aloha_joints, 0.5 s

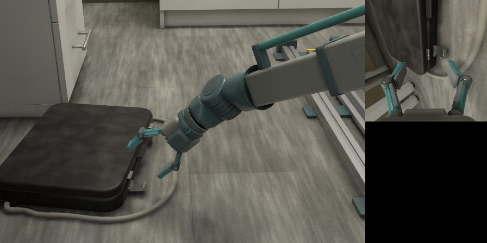R joints -40 60 171 151 53 -34 -167, 598 595 92, 14 70 -71, -13 -69 -71, 78. Torso joints 154. Camera -341 550 689, 88 -3 -47, -4 -100 0
[-0.702, 1.047, 0.171, 0.151, 0.924, -0.588, -2.923, 0.81, 0.154]

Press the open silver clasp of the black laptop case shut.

[-0.711, 1.012, 0.187, 0.167, 0.966, -0.573, -2.967, 0.81, 0.154]
